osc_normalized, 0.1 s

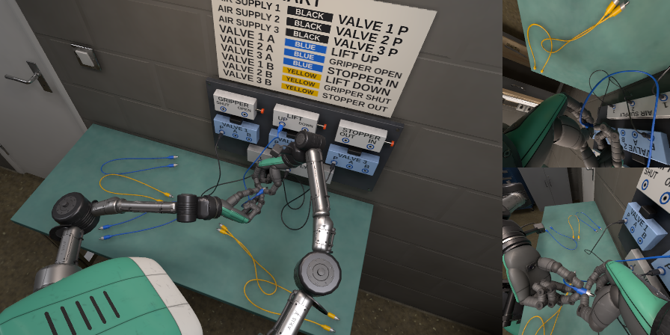R 572 -101 227, -59 2 -81, 44 84 -30, 2, tips 19 34 106, 19 57 108, 7 45 64, -10 43 56, -22 41 51. L 557 -88 238, 88 -48 4, 25 53 81, 5, tips 15 -38 124, 24 -56 126, 6 -59 125, -10 -40 61, -21 -40 56. Base. Camera 39 -258 1104, 56 20 -80, 33 -94 -1

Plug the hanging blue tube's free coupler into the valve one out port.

[0.000, 0.000, 0.000, 0.000, 0.000, 0.000, 1.00, 0.000, 0.000, 0.000, -0.001, 0.012, 0.003, 0.000, 0.000, 0.000, 0.000, 0.000, 0.000, 0.000, 0.000, 0.000, 0.000, 0.000, 0.000, 0.000, 0.000, 0.000, 1.00, 0.000, 0.000, 0.000, 0.000, 0.000, 0.000, 0.000, 0.000, 0.000, 0.000, 0.000, 0.000, 0.000, 0.000, 0.000, 0.000, 0.000, 0.000]
